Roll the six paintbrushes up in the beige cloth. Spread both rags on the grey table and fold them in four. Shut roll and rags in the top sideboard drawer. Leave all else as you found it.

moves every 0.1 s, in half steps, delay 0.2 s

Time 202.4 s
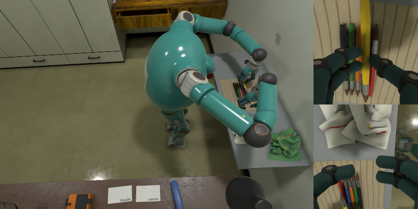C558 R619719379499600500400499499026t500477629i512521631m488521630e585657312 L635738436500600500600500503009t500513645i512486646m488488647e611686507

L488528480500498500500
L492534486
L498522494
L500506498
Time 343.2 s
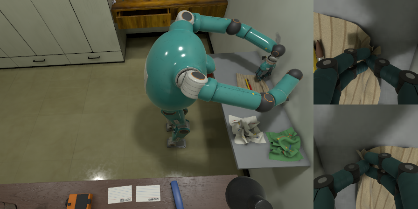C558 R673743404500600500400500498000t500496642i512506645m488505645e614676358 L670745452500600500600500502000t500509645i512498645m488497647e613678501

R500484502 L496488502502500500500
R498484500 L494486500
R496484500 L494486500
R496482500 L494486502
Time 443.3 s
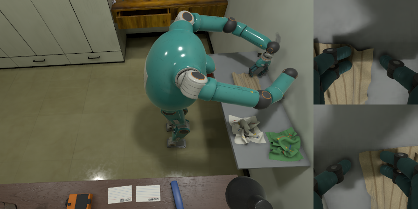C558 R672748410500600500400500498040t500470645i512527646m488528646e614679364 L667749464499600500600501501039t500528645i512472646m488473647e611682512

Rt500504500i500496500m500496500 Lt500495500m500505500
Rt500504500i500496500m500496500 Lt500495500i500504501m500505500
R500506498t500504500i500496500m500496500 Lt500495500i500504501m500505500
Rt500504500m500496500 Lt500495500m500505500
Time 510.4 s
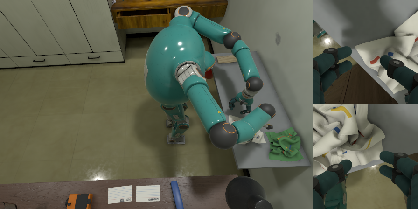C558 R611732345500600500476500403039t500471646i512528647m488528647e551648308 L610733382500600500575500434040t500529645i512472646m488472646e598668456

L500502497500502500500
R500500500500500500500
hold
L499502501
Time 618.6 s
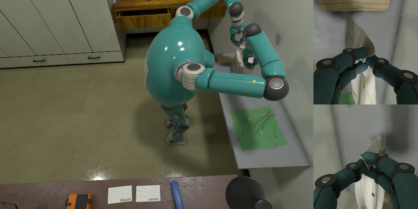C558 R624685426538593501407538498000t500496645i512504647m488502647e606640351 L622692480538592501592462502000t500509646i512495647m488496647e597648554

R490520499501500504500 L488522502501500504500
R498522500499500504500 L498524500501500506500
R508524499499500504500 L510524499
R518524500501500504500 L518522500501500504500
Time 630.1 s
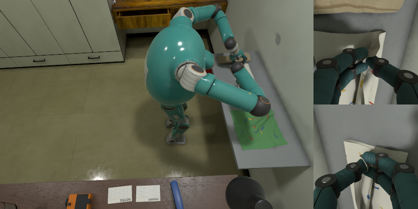C558 R642740428560580501420560498000t500496645i512504647m488502646e609677354 L644742483560580502580440501000t500509646i512496647m488496647e595682555

R488510500500500486500 L488508500500500484500
R490508499500500486500 L490506497500500484500e500508498
R492506499500500486500 L487508482498502488500e531460476
R492506499498500488500 L488508483499502492500e560402454
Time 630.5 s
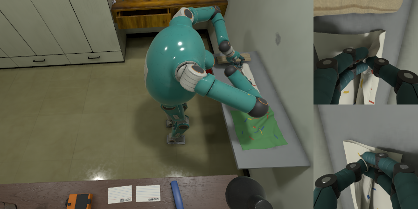C558 R639742428568573501427568499000t500496645i512504647m488502647e608681355 L641744482569573501573431501000t500509646i512496647m488496647e594686555

R492506501501500492500e501506508 L492506499499500492500e566372435
R492506501501500492500e512484517 L485514494e567370398
R494504501501500490500e520462528 L488512502501498496500e560366361
R496504499e518464526 L501502520503496494500e536390378
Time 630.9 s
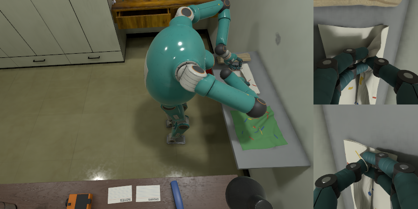C558 R638743428574567501433574499000t500497645i512504647m488502647e608684356 L639745481574567499567426501000t500508646i512496647m488497647e604669546

R498502498500500498500e508480513 L507494521e510442440
hold
hold
hold
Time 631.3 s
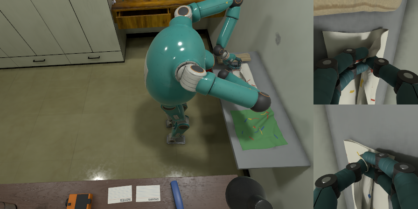C558 R637743428577564501436577499000t500497645i512504647m488502647e611677360 L639745483577564501564423501000t500508646i512496647m488497647e612648524

hold
R498498498 L496500501e499506506
R494500499500500502500 L492500501502500502500e498510512
R492500499 L490500503e498510516
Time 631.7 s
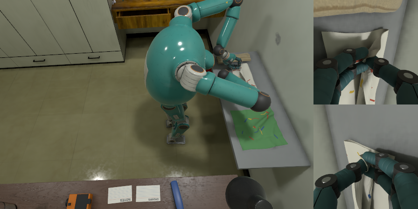C558 R637743428577564501436577499000t500497645i512504647m488502647e611677360 L639745483577564501564423501000t500508646i512496647m488497647e612648524

R492500499498502502500 L490500501500498502500e496510519
R492500499499502504500 L490500501498498502500e496512519
R492500499 L492498503500500502500e496510519
R492502499500500502500 L490502501501500504500e498512516
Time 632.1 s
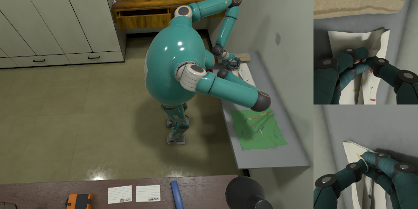C558 R635743427576565501435576499000t500497645i512504647m488502647e611677361 L637745483575566502566425501000t500508646i512496647m488497647e611650527

R492500499500500502500 L490500501e496510515
R492498499501500504500 L490500501500500502500
R490500497 L490500501500500502500
R492502497498500502500 L490502501
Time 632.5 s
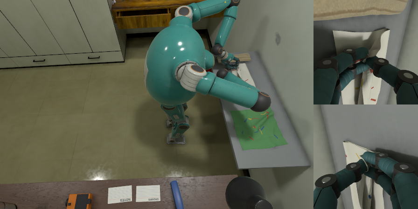C558 R633743427574567501433574499000t500497645i512504647m488502647e611678360 L635745483574567502567426501000t500508646i512496647m488497647e611652531

R494502499 L492500501500498502500
hold
L498500502
hold
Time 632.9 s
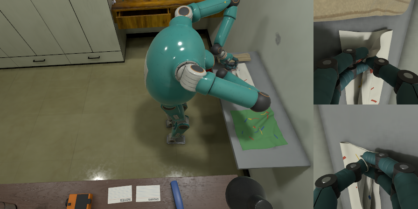C558 R632743427573568501432573499000t500497645i512504647m488502647e611678360 L633745483573568502568427501000t500508646i512496647m488497647e610652531

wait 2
Ri500482491m500484492 L500500500
R500498498t500512493i500490494m500492495 Lt500485492i500510494m500510494
Rt500496498i500504498m500506498 L500498500t500500497i500496498m500495498
Rt500485500i500514499m500515500 Lt500510499i500487499m500486499
Rt500482502i500515500m500517501 Lt500513500i500485500m500484500
Rt500485502i500512501m500514501 Lt500512501i500487501m500486501
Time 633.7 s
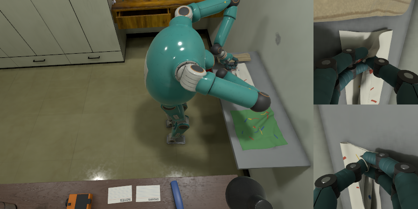C558 R632743427573568501432573499000t500497644i512505646m488503646e611678360 L633745483573568502568427501000t500508645i512495646m488496646e610652531

Rt500494501i500505501m500506501 Lt500505501i500494501m500494501
Rt500499500m500501500 Lt500501500i500499500
Lt500499500m500501500
R500498502 Li500501500
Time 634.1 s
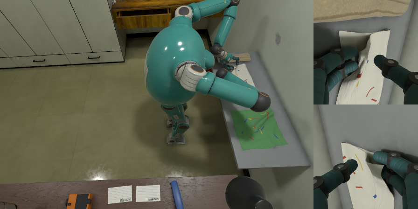C558 R632743427573568501432573499023t500479646i512519647m488520647e611678360 L633745483573568503568427501024t500521646i512480646m488480647e610652531

L500498500
R500498500 L500496500
R500498500
R500496500 L500498500
L500498500
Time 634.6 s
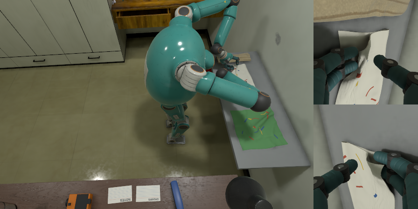C558 R632743427573568501432573499022t500479645i512519647m488519647e611677360 L633745483573568502568427501022t500520645i512481646m488481647e610652531

hold
hold
R492500499 L492500499
R484500500 L484500500
R478500499500500502500 L480498499498502500500
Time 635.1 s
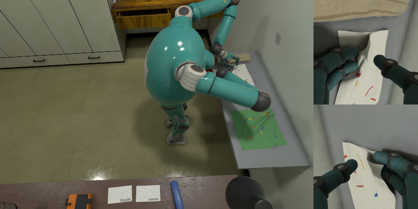C558 R632742427573568501432573499022t500479645i512519647m488519647e611677360 L633744483573568502568427501022t500520645i512481646m488481647e610652531

R478498499501500504500 L480498501498502502500
R480496499501500504500 L478498501501500504500
R480496499501500506500 L478496501501500506500e500490498
R480492499501500510500 L480492501499500510500e496478503
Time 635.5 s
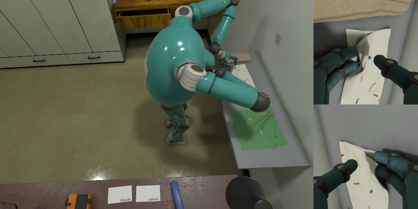C558 R627742427572569501431572499022t500479645i512519647m488519647e611678360 L629744483573569501569427501022t500520645i512481646m488481647e610652532

R480488499500500514500 L482488502498500512500e493472511
R486484498500500516500 L484484502498502516500
R492482497500500518500 L488482502500502518500
R496476497499500520500e500462486 L492476501501500520500
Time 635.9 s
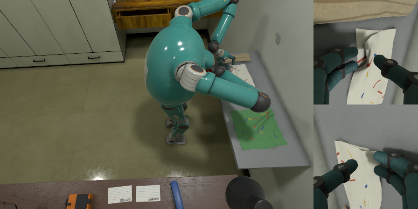C558 R623741427567574501426567499022t500479645i512519647m488519647e611677359 L624742484568574501573432502022t500520645i512481646m488481647e609649533

R497474496499500522500e500458486 L492474501499500522500
R500474498499500522500e498460482 L494472501499502522500
R500474498499500522500 L496472501501502522500
R504472497501500520500 L502472500501500520500
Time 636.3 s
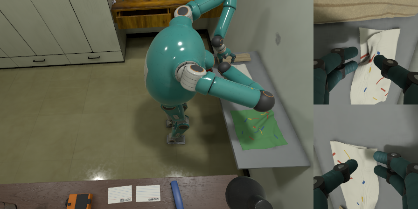C558 R621736426555583501417555499022t500480645i512519647m488519647e611670356 L622738484556583501583444501022t500520645i512481646m488481647e605639537

R508476499501500520500 L504476499499500520500
R516478498498500518500 L508478501500500518500e480458501
R518480500500500516500 L512478500500500516500e483460494
R520482499500500514500 L514478498500500514500
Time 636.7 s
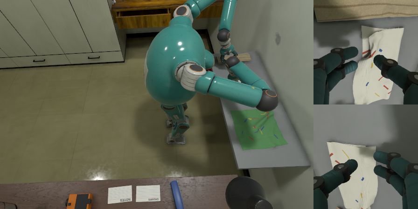C558 R621731426541591501409541499022t500480645i512519647m488519647e610663353 L621732484542591500591458501022t500520645i512481646m488481647e600628539

R520482501500500512500 L516478498500500514500
R522480501500500512500 L516478500500500512500
R520484501500500512500 L514480498500500512500
R518484502500500512500 L514480498500500512500e491484495
